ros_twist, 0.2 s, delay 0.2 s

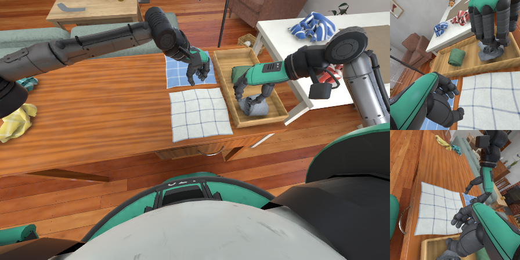R 353 -233 932, 1 -1 -100, 54 84 0, 30, tips 15 24 124, 21 68 125, 4 69 125, -12 70 122, -28 72 109. L 485 -94 908, -1 0 -100, -51 86 1, 29, tips 15 -25 124, 21 -68 125, 4 -69 125, -12 -70 122, -28 -72 110. Base. Head -10 58. Camera 119 -12 1272, 41 -9 -91, -17 -98 2

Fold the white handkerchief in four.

right_twist: {linear: {x: -0.045, y: 0.151, z: -0.076}, angular: {x: 0.03, y: 0.03, z: 0.65}}
right_gripper: {position: 0.030}
right_thumb: {thumb_x: 0.000, thumb_y: 0.000, thumb_z: 0.000}
right_index: {index_x: 0.000, index_y: 0.000, index_z: 0.000}
right_middle: {middle_x: 0.005, middle_y: 0.001, middle_z: -0.001}
right_ring: {ring_x: 0.000, ring_y: 0.000, ring_z: 0.000}
right_little: {little_x: 0.000, little_y: 0.000, little_z: 0.000}
left_twist: {linear: {x: 0.025, y: -0.001, z: -0.050}, angular: {x: 0.00, y: -0.03, z: -0.57}}
left_gripper: {position: 0.029}
left_thumb: {thumb_x: -0.008, thumb_y: 0.041, thumb_z: 0.008}
left_index: {index_x: 0.000, index_y: -0.028, index_z: 0.003}
left_middle: {middle_x: 0.000, middle_y: -0.014, middle_z: 0.000}
left_ring: {ring_x: 0.000, ring_y: 0.000, ring_z: 0.000}
left_little: {little_x: 0.000, little_y: 0.000, little_z: 0.000}
cmd_vel: {linear: {x: 0.000, y: 0.000}, angular: {z: 0.00}}
head: {pan: 0.00, tilt: 0.00}
